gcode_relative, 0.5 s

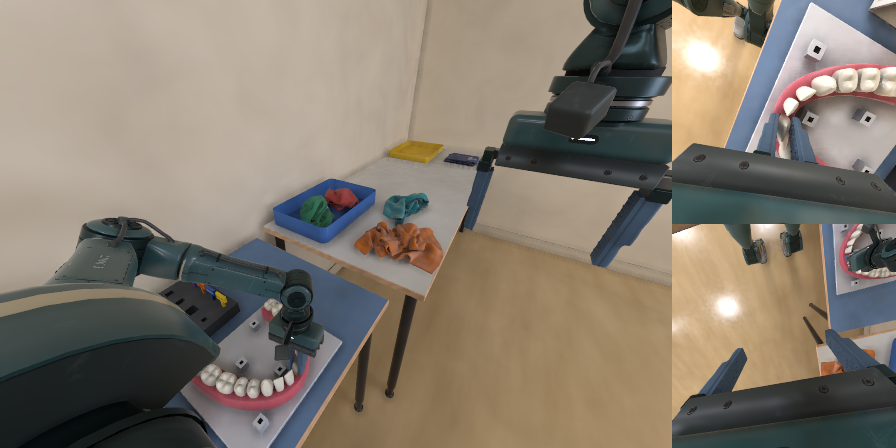R 417 6 493, 0 0 -100, 0 100 0, 110. L 304 306 80, -18 -4 -98, -23 97 0, 17. Base. Camera 103 52 645, 70 49 -52, 58 -82 0

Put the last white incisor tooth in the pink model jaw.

T2 G91 G1 X-0.4 Y0.0 Z-12.5 A0.0 B0.0 C0.0 S12.6
